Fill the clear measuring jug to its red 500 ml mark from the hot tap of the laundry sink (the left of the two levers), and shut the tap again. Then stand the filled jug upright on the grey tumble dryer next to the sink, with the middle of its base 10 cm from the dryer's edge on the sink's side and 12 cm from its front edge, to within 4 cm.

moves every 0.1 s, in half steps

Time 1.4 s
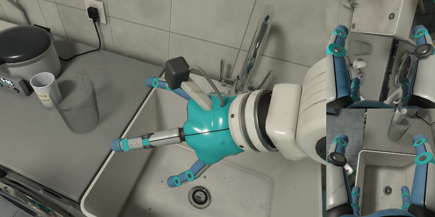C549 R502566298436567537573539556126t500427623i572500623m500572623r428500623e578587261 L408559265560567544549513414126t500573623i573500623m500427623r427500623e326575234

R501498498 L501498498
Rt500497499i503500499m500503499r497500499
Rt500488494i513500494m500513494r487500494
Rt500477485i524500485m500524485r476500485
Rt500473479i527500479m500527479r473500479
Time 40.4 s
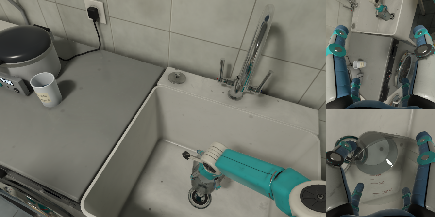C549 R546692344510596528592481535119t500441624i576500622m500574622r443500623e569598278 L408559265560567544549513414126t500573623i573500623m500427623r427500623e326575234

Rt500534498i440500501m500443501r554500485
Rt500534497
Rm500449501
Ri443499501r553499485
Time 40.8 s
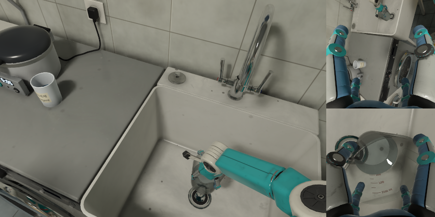C549 R546692344509596527592481535112t500442625i572500622m500568623r444500623e569598278 L408559265560567544549513414126t500573623i573500623m500427623r427500623e326575234

Ri443499501m500451501r553499485
R500498500t500534496i443498501r553498484
R500488497i443498501r553498484
R499476494i443497501r553498484
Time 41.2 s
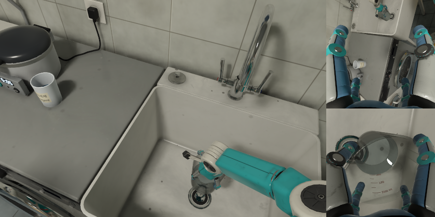C549 R546692343509596527592482535112t500442625i572500622m500568623r445500624e569597277 L408559265560567544549513414126t500573623i573500623m500427623r427500623e326575234

R498460493i443497501m499451501r553497484
R494450491i444497501m499451501r553497484
R497452490i444496501m499451501r553497484
R498464493i444496501m499451501r553496484
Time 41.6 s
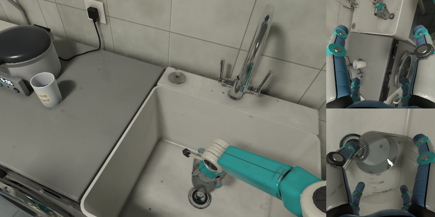C549 R545684342510596528592481535112t500442625i572500622m500568623r445500624e571592275 L408559265560567544549513414126t500573623i573500623m500427623r427500623e326575234

R498478496i444495501m499451501r554496484
Ri444495501m499451501r554496484
Ri444495501m499452501r554496484
Ri444494501m499452501r554495484
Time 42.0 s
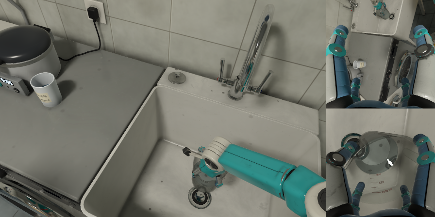C549 R545682341510596528592481535112t500442625i572500622m500568623r445500624e571591274 L408559265560567544549513414126t500573623i573500623m500427623r427500623e326575234

R498490499i444494501m499452501r554495484
R495478496500498500500i444494501m499452501r554495484
R489462494500494500500i444494501m499453501r554495484
R483442492501490498500t500535496i444493501m499453502r554495484
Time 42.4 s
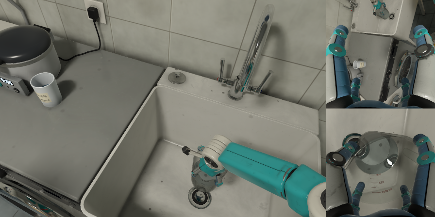C549 R544679341509596527591481536112t500442625i572500622m500568623r445500624e572589274 L408559265560567544549513414126t500573623i573500623m500427623r427500623e326575234

R477426490501488498500i444493501m498454502r554494484
R471408488500486500500i444493501m498454502r554494484
R465398486500484500500i444493501m498454502r554494484
R459396484500482500500i444493501m498455502r554494484
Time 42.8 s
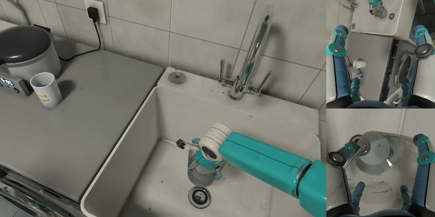C549 R538662339507596528587481546112t500442625i572500622m500568623r445500624e573581269 L408559265560567544549513414126t500573623i573500623m500427623r427500623e326575234

R455396483500482500500i444492501m498455502r554494484
R452398484500482500500t500536495i444492501m498455502r554494483
R448398483500482500500i444492501m498456502r555493483
R443400482500482500500i445492501m498456502r555493483
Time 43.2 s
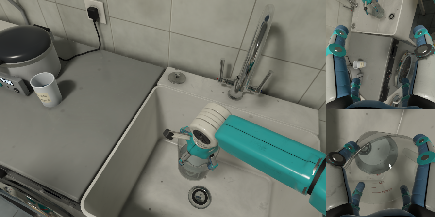C549 R528641336503596528580481557112t500443625i572500622m500568623r445500624e572575266 L408559265560567544549513414126t500573623i573500623m500427623r427500623e326575234

R440404482500482500500i445492501m498456502r555493483
R439406481500482500500i445491501m498456502r555493483
R439404481502482501500t500536495i445491501m498457503r555493483e486496525
R436408482502480501500i445491501m498457503r555493483e478498536
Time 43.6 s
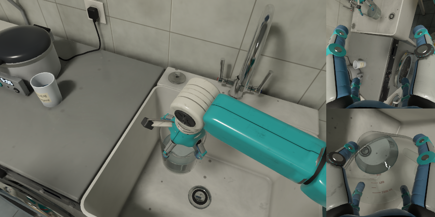C549 R514621332499596528571481568112t500443625i572500622m500568623r445500624e570574270 L408559265560567544549513414126t500573623i573500623m500427623r427500623e326575234

R429412484500480500500t500537495i445491501m498457503r555493483e471504548
R420426490500480500500i445491501m498458503r555492483
R410436497500480500500i445491501m498458503r555492483
R402452501500480500500i445490501m498458503r555492483
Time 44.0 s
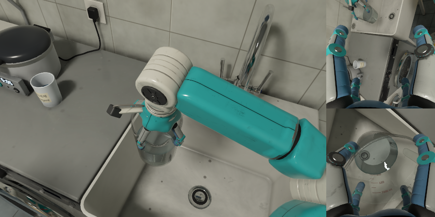C549 R497606330495596527560481578112t500443625i572500622m500568623r445500624e561576283 L408559265560567544549513414126t500573623i573500623m500427623r427500623e326575234

R395466503500480500500i445490501m498459503r555492483
R394480507500480500500i445490501m498459503r555492483
R392490511502480501500i446490501m498459503r556492482
R393496512500482503500t500538494i446490501m498459503r556492482e414502548
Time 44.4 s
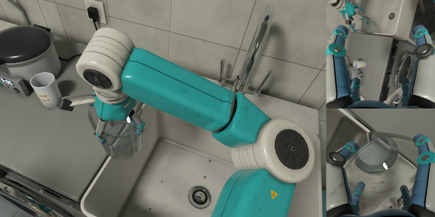C549 R474602332491596526548482586112t500443625i572500622m500568623r445500624e543579298 L408559265560567544549513414126t500573623i573500623m500427623r427500623e326574234

R393496512500482503500i446489501m498460503r556492482
R393496512502482501500i446489501m498460503r556491482
R394498510500482500500t500536495i446489501m497460503r556491482
R404506510500484500500i446489501m497460504r556491483
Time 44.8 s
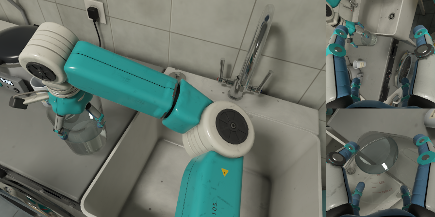C549 R451603335488596523536483592112t500443625i572500622m500569623r445500624e522579306 L408559265560567544549513414126t500573623i573500623m500427623r427500623e326575234

R421514508502486501500t500537495i446489501m497461504r556491482
R452532504502490501500i446489501m497461503r556491482
R477542500i446488501m497461504r555491483
R494542498i446488501m497462504r555491483
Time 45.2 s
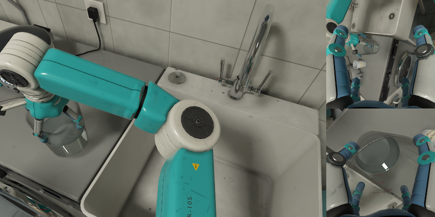C549 R439611337486596522529483594112t500443625i572500622m500569623r445500624e513583308 L408559265560567544549513414126t500573623i573500623m500427623r427500623e326575234

R500528497i447488501m497462504r555490483
R502518497i447488501m497462504r556490482
R502510497i447488501m497463504r556490482
R502502497i447488501m497463504r556490482
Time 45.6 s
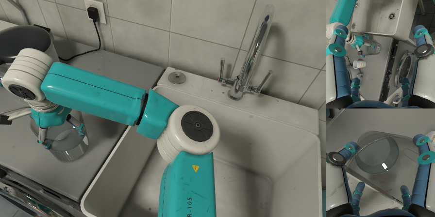C549 R438617337485596523529482594112t500443625i572500622m500569623r445500624e514587309 L408559265560567544549513414126t500573623i573500623m500427623r427500623e326575234

Ri447488501m497463504r555490482
Rt500537494i447487501m497463504r556490482
Ri447487501m497463504r556490482
R500502497t500529498i457494504m498473505r547495489
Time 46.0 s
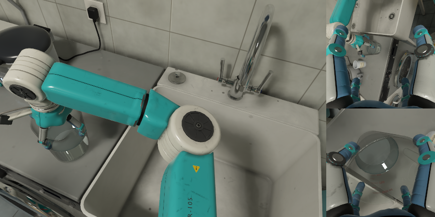C549 R438617337485596522529483594112t500443625i572500622m500569623r445500624e514587309 L408559265560567544549513414126t500573623i573500623m500427623r427500623e326575234

Rt500510501i487497504m499491503r516497500
Rt500499500i500500501m500500501r499500500
Rt500498500i501500501m500501501r498500500
Rt500497500i501500500m500501501r497500500
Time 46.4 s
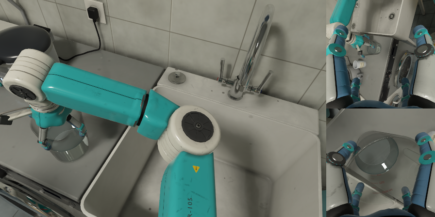C549 R438617337485596523529482594119t500441625i576500621m500574622r442500623e514587309 L408559265560567544549513414126t500573623i573500623m500427623r427500623e326575234

Rt500496500i501500499m500501500r497500500
Rt500486498i508500495m500508495r482500498
Rt500479492i517500488m500517488r476500493
Ri513500491m500517488
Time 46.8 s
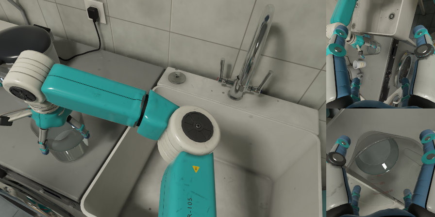C549 R438618337486596523529482594126t500427622i584500616m500582617r427500622e514587309 L408559265560567544549513414126t500573623i573500623m500427623r427500623e326575234

Ri504500497m500507495
Rt500496498i497500503m500498502
Ri493500505m500493505
R501494498t500496497i498500501m500497502r496500497
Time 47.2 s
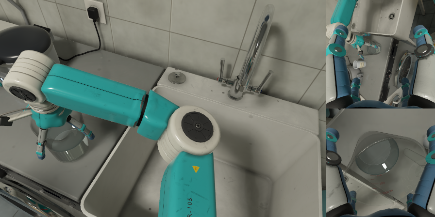C549 R438618337486596523529482594126t500417617i587500614m500587614r417500617e514587309 L408559265560567544549513414126t500573623i573500623m500427623r427500623e326575234

R501480498
R501462498
R501440498e494464495
R502422494
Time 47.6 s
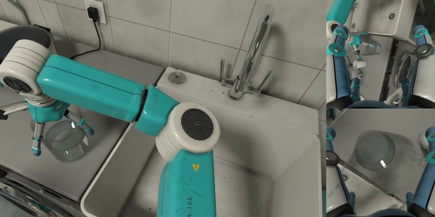C549 R438611337485596523529482594126t500413614i586500614m500586614r414500614e513583308 L408559265560567544549513414126t500573623i573500623m500427623r427500623e326575234

R510414483
R519414469e514442485
R531424453e532442481
R540434440e543444477
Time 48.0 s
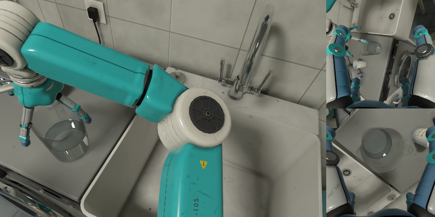C549 R442593331485596523529482594126t500413614i587500614m500587614r414500614e515571305 L408559265560567544549513414126t500573623i573500623m500427623r427500623e326574234

R540448437e544452475
R534454445e541452473
R526466459e529466479
R519476472
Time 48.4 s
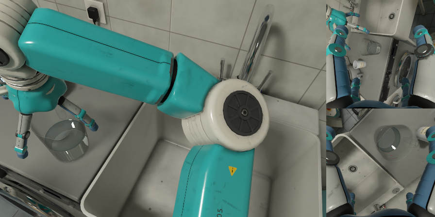C549 R449584319485596523529482594126t500413614i587500614m500587614r414500614e524561300 L408559265560567544549513414126t500573623i573500623m500427623r427500623e326575234

R509488484
hold
hold
hold
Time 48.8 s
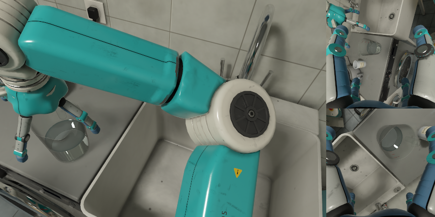C549 R451583317485596523529482594126t500413614i587500614m500587614r414500614e524561300 L408559265560567544549513414126t500573623i573500623m500427623r427500623e326575234

hold
hold
hold
hold
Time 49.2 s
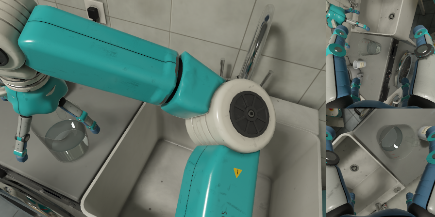C549 R451583318485596523529482594126t500413614i587500614m500587614r414500614e524561300 L408559265560567544549513414126t500573623i573500623m500427623r427500623e326575234

hold
hold
hold
hold
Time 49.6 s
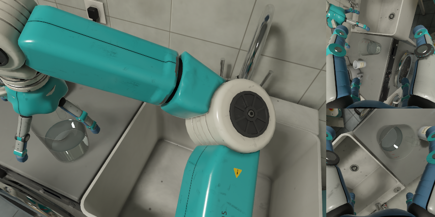C549 R451583318485596523529482594126t500413614i587500614m500587614r414500614e524561300 L408559265560567544549513414126t500573623i573500623m500427623r427500623e326575234

done
